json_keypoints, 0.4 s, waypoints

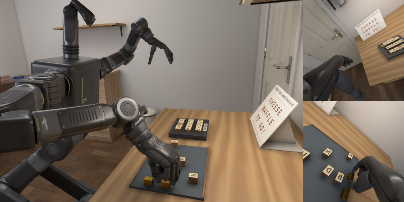R 460 -352 32, 0 0 -100, 98 -18 0, 13, tips 15 27 124, 15 68 125, 6 43 74, -10 40 66, -21 39 60. L 390 319 283, 0 0 -100, -100 0 0, 96, tips 15 12 123, 21 -106 124, 4 -106 125, -13 -107 122, -28 -104 102. Base. Camera 508 -850 406, -14 95 -28, 99 14 -5
{"right": {"points": [459.2, -352.0, 152.0, 443.3, -349.0, 31.9, 476.0, -355.0, 32.0], "thumb": [15.2, 27.3, 124.1], "index": [15.5, 67.9, 125.0], "middle": [6.4, 43.3, 73.9], "ring": [-9.6, 40.1, 66.0], "little": [-21.0, 38.8, 59.8]}, "left": {"points": [389.7, 319.0, 402.9, 331.5, 318.9, 283.0, 447.5, 318.9, 282.8], "thumb": [15.1, 12.0, 123.1], "index": [21.1, -105.7, 124.2], "middle": [4.0, -106.2, 125.3], "ring": [-12.5, -106.9, 121.5], "little": [-28.1, -104.4, 102.2]}, "base": [0.0, 0.0, 0.000]}

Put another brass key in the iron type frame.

{"right": {"points": [459.4, -351.9, 152.0, 449.9, -350.3, 32.0, 469.6, -353.9, 32.0], "thumb": [16.7, 46.7, 118.2], "index": [17.5, 49.3, 119.2], "middle": [6.4, 43.3, 71.9], "ring": [-9.6, 40.1, 64.0], "little": [-21.0, 38.8, 57.3]}, "left": {"points": [389.7, 318.9, 402.9, 331.6, 318.8, 282.9, 447.6, 318.8, 282.8]}, "base": [0.1, 0.0, 0.000]}
